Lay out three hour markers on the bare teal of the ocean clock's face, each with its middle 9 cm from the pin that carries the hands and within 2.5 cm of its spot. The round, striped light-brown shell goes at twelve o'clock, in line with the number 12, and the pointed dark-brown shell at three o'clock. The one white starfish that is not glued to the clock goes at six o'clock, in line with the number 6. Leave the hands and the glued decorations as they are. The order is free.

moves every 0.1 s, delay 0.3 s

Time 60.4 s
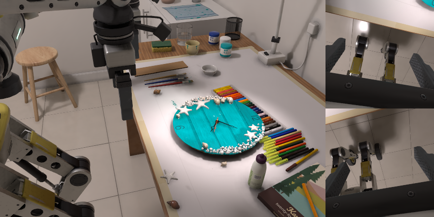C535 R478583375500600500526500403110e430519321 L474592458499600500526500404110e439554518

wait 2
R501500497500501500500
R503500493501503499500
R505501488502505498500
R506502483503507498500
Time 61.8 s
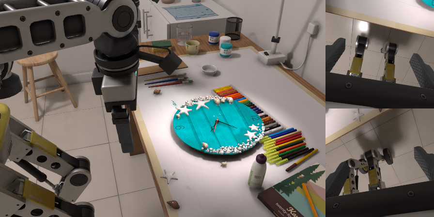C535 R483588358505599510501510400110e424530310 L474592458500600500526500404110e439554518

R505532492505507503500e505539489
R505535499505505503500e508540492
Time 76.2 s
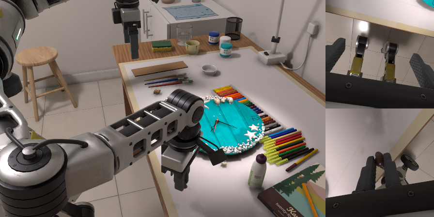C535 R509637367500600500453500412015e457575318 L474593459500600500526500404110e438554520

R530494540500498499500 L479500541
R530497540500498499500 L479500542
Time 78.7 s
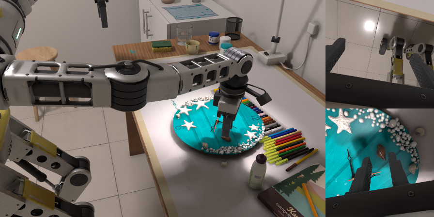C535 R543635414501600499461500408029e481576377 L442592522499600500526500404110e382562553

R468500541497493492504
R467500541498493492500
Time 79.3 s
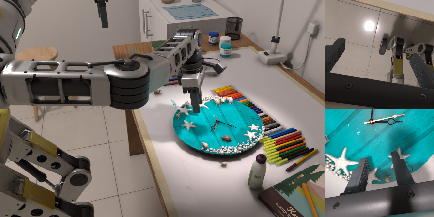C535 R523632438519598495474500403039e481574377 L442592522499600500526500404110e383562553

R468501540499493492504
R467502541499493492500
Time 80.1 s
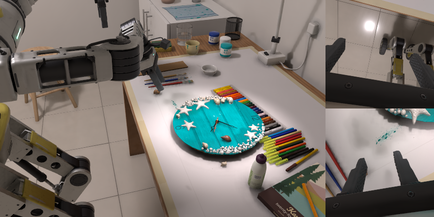C535 R496633474543590497494500400046e474574404 L442592522499600500526500404110e383562553

hold
R500500500
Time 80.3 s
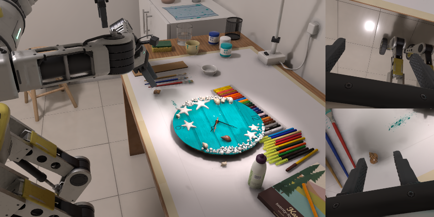C535 R490634481548588499498500400046e470574411 L442592522500600500526500404110e383562553

hold
R501502500
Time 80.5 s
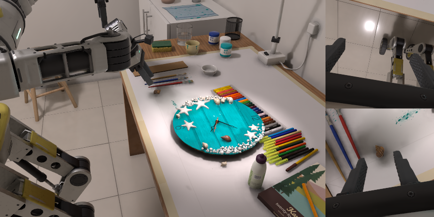C535 R487634484550587499500499400046e468574414 L442592522500600500526500404110e383562553

R506510500
R511519501
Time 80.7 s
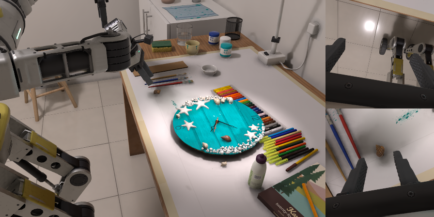C535 R487634484550587500500500400046e468574414 L442592522500600500526500404110e382562553

R511524501501499500500
R509523501
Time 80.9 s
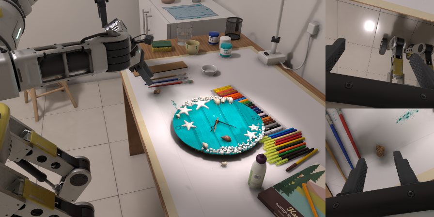C535 R488635484550587500500500400046e468575414 L442592522500600500526500404110e382562553

R506518500
R503512500e498509501
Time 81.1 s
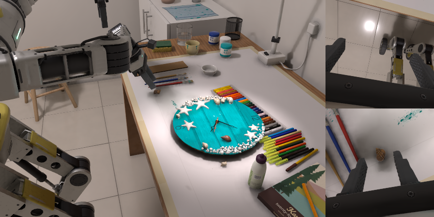C535 R490640485550587500500500400046e467577414 L442592522500600500526500404110e382562553

R501506500e499507500
R501502500
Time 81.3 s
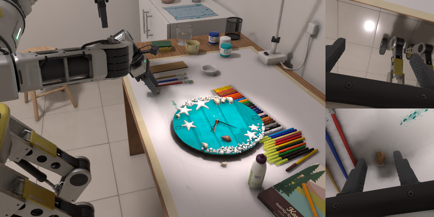C535 R492645485550587501501501400046e467579414 L442592522500600500526500404110e382562553

hold
R500500500
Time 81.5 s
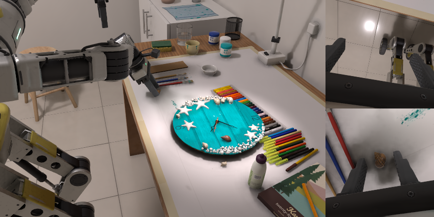C535 R493647485550587501501500400046e466581414 L442593522499600500526500404110e382562553

R500500500500500500468
hold
hold
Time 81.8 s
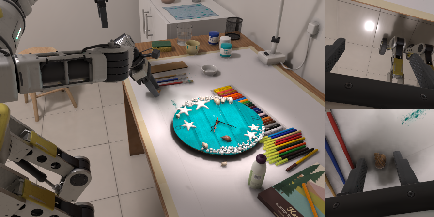C535 R493647485550587501501501400046e466582414 L442592522499600500526500404110e383562553

hold
R500499500
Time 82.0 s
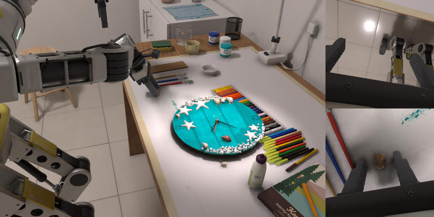C535 R493647485550587501501501400032e466582414 L442592522500600500526500404110e383562553

R500493500500500500496
R502486499
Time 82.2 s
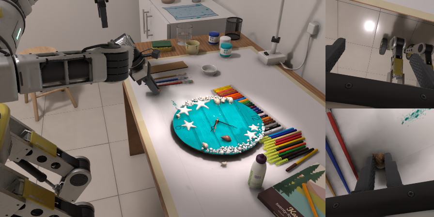C535 R493647485550587501501501400017e466582414 L442592522500600500526500404110e383562553

R508481495
R513480491
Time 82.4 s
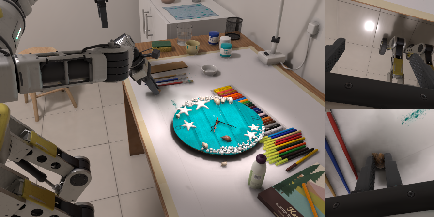C535 R493647485550587501501501400017e466582414 L442592522500600500526500404110e383562553

R513484491
R510489493
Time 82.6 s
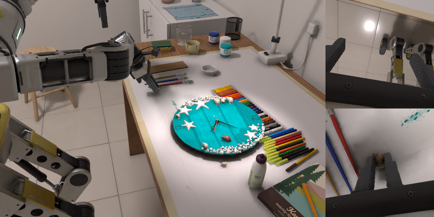C535 R493644485550587501501501400017e467580414 L442592522500600500526500404110e383562553

R506495497
hold
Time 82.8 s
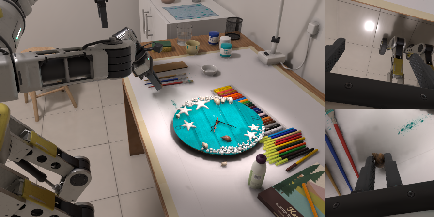C535 R496640483550587501501501400017e469578412 L442592522500600500526500404110e383562553

R500500500
hold
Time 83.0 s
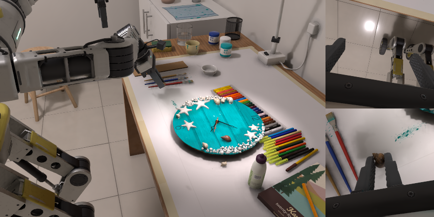C535 R498637481550587501501501400017e470576410 L442592522500600500526500404110e383562553

R502499499
R510497493500499500500
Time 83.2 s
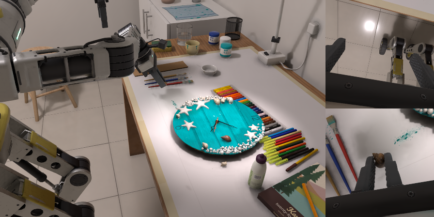C535 R499637481550587501501501400017e470576410 L442592522500600500526500404110e383562553

R521495486500498500500
R532493479500497500500
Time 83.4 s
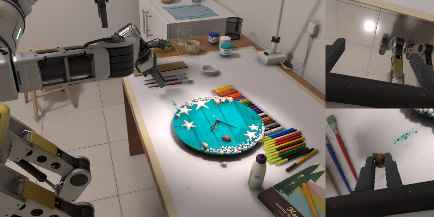C535 R499637481550587501501501400017e470576410 L442592522500600500526500404110e383562553

R540492474499496500500
R544493471500496500500
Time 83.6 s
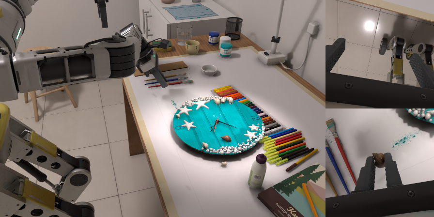C535 R501636479550587501502500400017e471575408 L442592522500600500526500404110e383562553

R544494470500496500500
R544496471500496500500
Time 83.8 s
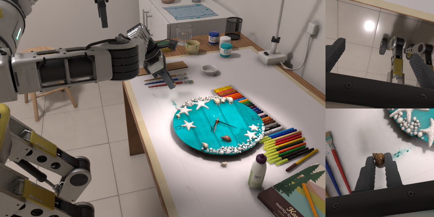C535 R509634474550587502504500400017e474574403 L442592522500600500526500404110e383562553

R545498471500496499500
R545500471500496499500
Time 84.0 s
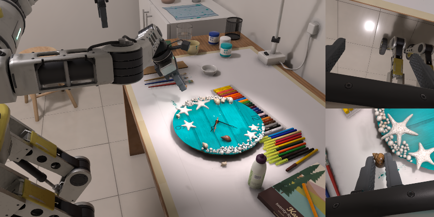C535 R519633467550587504507500400017e477573397 L442592522500600500526500404110e382562553

R545501470500496500500
R544502470500496500500
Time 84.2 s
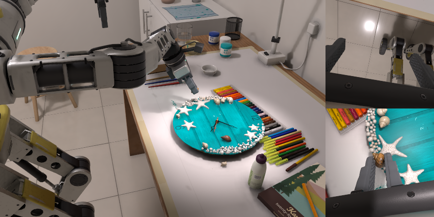C535 R528632461549587505510500401017e478572392 L442592522500600500526500404110e382562553

R544503471500495500500
R544503471500495500500
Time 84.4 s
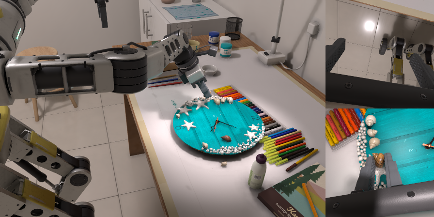C535 R538632454550586507513500401017e479573387 L442592522500600500526500404110e382562553

R542504473499496499500
R529512481499497499500
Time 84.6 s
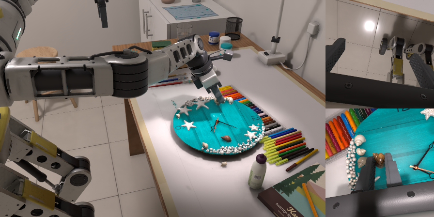C535 R547633448549587508516500401017e480574385 L442592522500600500526500404110e382562553

R515520491
R506519497
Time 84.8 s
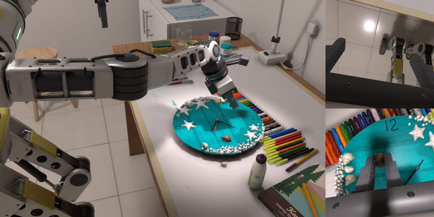C535 R557633441549587510520500402017e480575385 L442592522500600500526500404110e382562553

R501513499500500500511
R500506500
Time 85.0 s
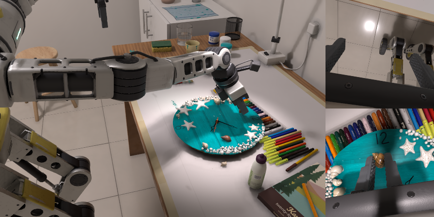C535 R562637438549587511522500402017e479577388 L442592522500600500526500404110e382562553

hold
hold
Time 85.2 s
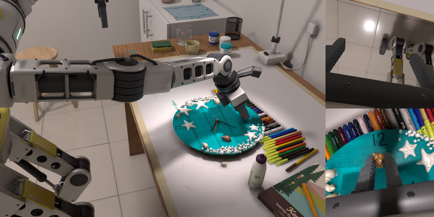C535 R563640437549587511522500402017e478580391 L442592522500600500526500404110e383562553

hold
hold
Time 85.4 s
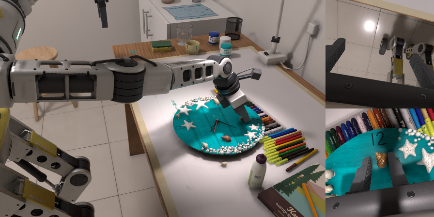C535 R563642437549587511522500402028e477581391 L442592522500600500526500404110e383562553

R500500500
hold
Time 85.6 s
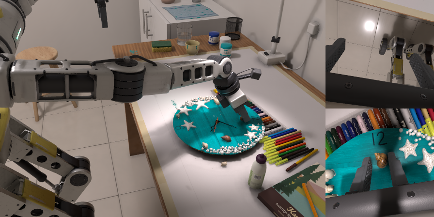C535 R563641437549587511522500402028e477581392 L442592522500600500526500404110e383562553

hold
hold
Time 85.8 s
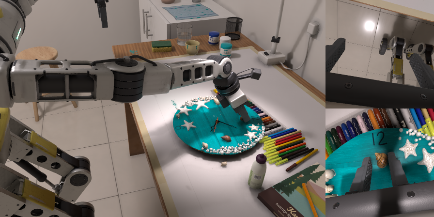C535 R563641437549587511522500402028e477581392 L442592522500600500526500404110e383562553

R500489500
R498478499500500500513
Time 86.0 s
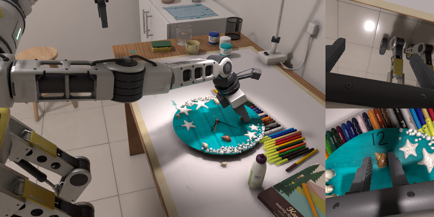C535 R563641437549587511522500402028e477581392 L442592522500600500526500404110e383562553

R489472495500500501500
R478473490499500502531
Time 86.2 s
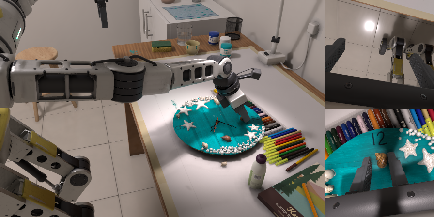C535 R563641437549587511522500402028e477581392 L442592522499600500526500404110e383562553

R468475486499500504500
R460479483499500505520
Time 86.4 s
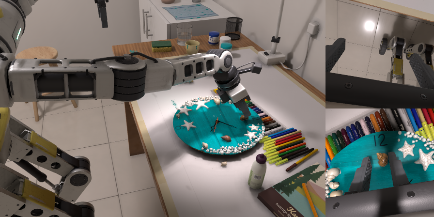C535 R562635437549587511522500402041e478578389 L442592522500600500526500404110e383562553

R457481481499500505500
R456482480499500506520
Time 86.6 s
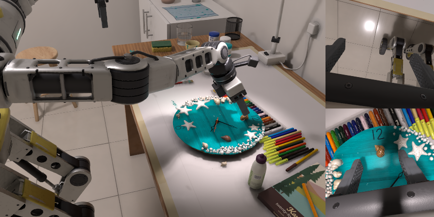C535 R557630435547587510522499402061e480574380 L442592522499600500526500404110e382562553

R456482481499500506500
R456482481499500506509
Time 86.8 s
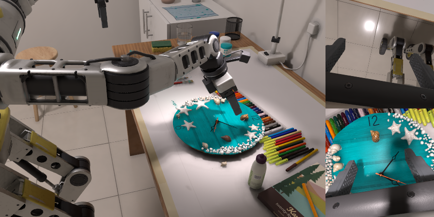C535 R548625431544589510522500402081e481570370 L442593522499600500526500404110e382562553

R463485484498500505500
R474489489499500504500
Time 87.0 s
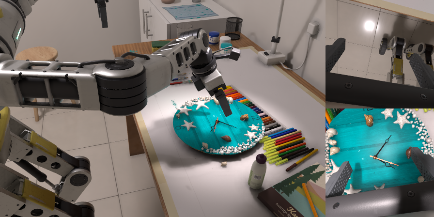C535 R538621427541591509522500402101e480567361 L442592522499600500526500404110e383562553

R486494495
R495498498
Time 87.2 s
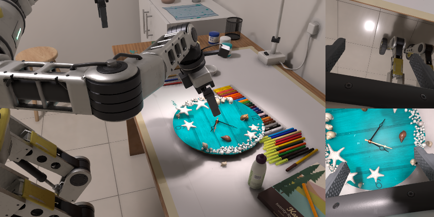C535 R529617423538592508522500402110e479564354 L442592522499600500526500404110e383562553

hold
hold
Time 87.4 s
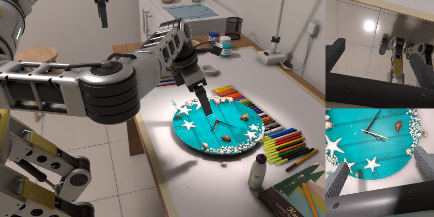C535 R524615421536593508522500402110e478563351 L442593522499600500526500404110e383562553

hold
hold
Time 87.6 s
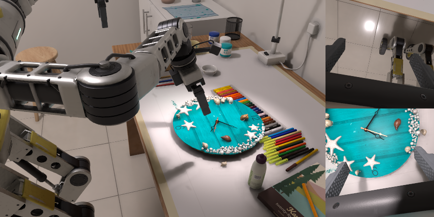C535 R524615421535593508522500402110e478562350 L442592522499600500526500404110e383562553

hold
hold
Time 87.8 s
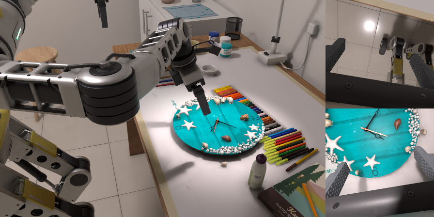C535 R524615421535593508522500402110e478562350 L442592522500600500526500404110e383562553

hold
hold
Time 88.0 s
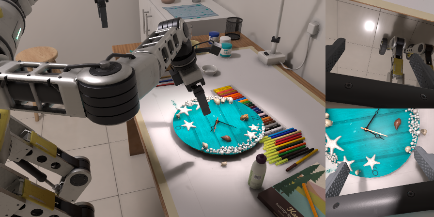C535 R524615421535593508522500402110e478562350 L442592522500600500526500404110e383562553

hold
hold
